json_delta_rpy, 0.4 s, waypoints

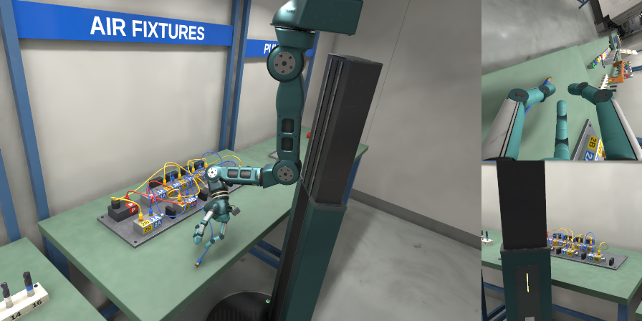R 286 122 70, 40 74 -54, 89 -18 41, 25, tips 0 -21 153, 18 10 153, -19 11 153. Base. Camera 277 910 730, -10 -91 -41, -99 5 12

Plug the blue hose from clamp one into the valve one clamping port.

{"arm": {"position": {"x": -9.4, "y": 4.4, "z": -27.6}, "rotation": {"roll": -1.6, "pitch": -0.1, "yaw": 3.5}, "thumb": {"thumb_x": 0.0, "thumb_y": -0.1, "thumb_z": 0.0}, "index": {"index_x": -0.1, "index_y": 0.4, "index_z": 0.0}, "middle": {"middle_x": -0.2, "middle_y": -0.1, "middle_z": 0.0}}, "base": {"forward": 0.1, "left": 0.0, "turn_left": 0.0}}
